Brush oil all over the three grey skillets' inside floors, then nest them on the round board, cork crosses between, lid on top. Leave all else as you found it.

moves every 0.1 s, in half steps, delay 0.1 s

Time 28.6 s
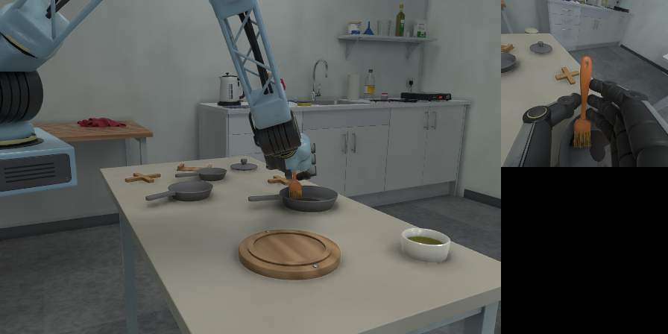C513 R527564525521544587598487483007t500483675i530516678m500514678r470513677e465437420

R530502438500474504500
R549502451499472508500t500517493i500488495r500491497
R558500478499470516500
R558502504497470520500
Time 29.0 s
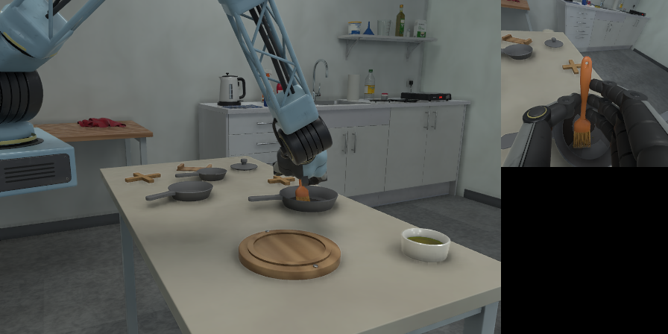C513 R533564513504544590600490501007t500483675i530516678m500514678r470512677e470441424

R548502535495470516500
R536500557495470510500
R513500569498474504500
R491500570500478502500
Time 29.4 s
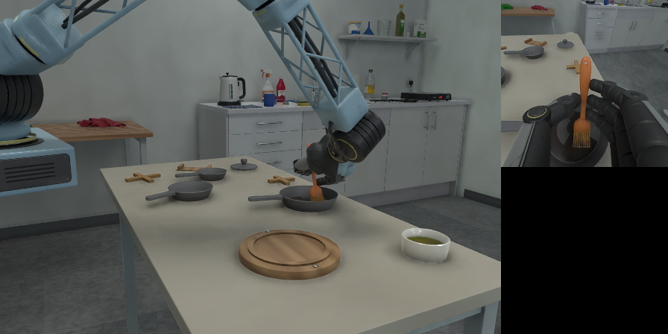C513 R541564520480546586598501522007t500483675i530515677m500513678r470512677e479450437

R470496562502484500500
R461492549
R450492529500498500500e487472513
R443494508
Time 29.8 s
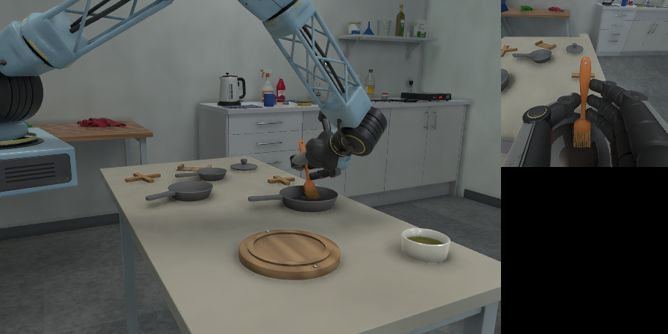C513 R536564531472546584595501531007t500482675i530515677m500513678r470512678e480450442

R445498484
R455502461
R478504444
R500508436500498500500
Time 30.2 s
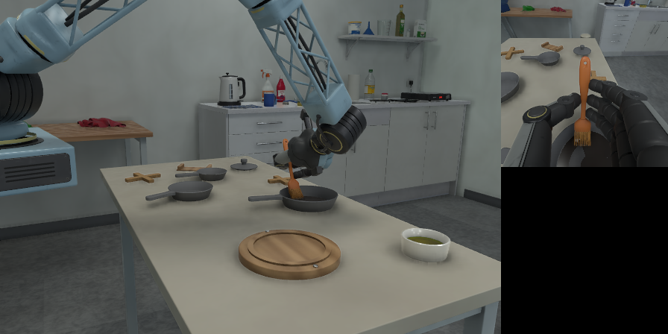C513 R525563528472546584595501531007t500482675i530514677m500513678r470513678e476443438

R525508434
R538502438
R539494457
R532484474500500498500
